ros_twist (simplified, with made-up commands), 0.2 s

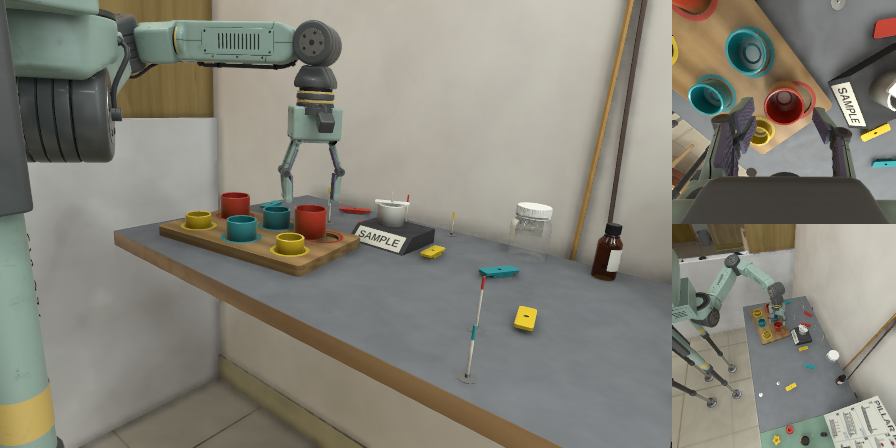R 614 -67 99, 0 0 -100, 77 -64 0, 74. Base. Camera -43 -545 273, 81 52 -27, 55 -83 6

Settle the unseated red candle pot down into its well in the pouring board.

twist: {linear: {x: 0.002, y: -0.002, z: -0.063}, angular: {x: 0.00, y: 0.00, z: -0.09}}
gripper: {position: 0.074}
cmd_vel: {linear: {x: 0.000, y: 0.000}, angular: {z: 0.00}}
